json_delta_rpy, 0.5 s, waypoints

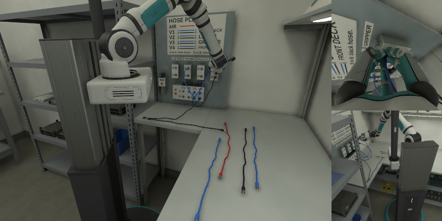R 581 539 334, 21 93 -30, -60 -12 -79, 9, tips 0 -13 147, 13 -4 147, 3 8 142, -15 4 146, -13 -8 147. Base. Camera 224 -713 530, 1 93 -37, 100 -1 -2

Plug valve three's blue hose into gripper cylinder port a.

{"arm": {"position": {"x": 1.6, "y": 0.6, "z": -17.1}, "rotation": {"roll": 0.8, "pitch": -0.4, "yaw": -0.5}, "grip": 0.04, "thumb": {"thumb_x": 0.0, "thumb_y": 0.5, "thumb_z": -0.2}, "index": {"index_x": -0.3, "index_y": 0.2, "index_z": -0.2}, "middle": {"middle_x": -10.2, "middle_y": -4.5, "middle_z": -2.2}, "ring": {"ring_x": 27.6, "ring_y": 2.8, "ring_z": -7.1}, "little": {"little_x": 0.8, "little_y": 4.1, "little_z": -0.4}}, "base": {"forward": 0.1, "left": 0.3, "turn_left": 0.1}}
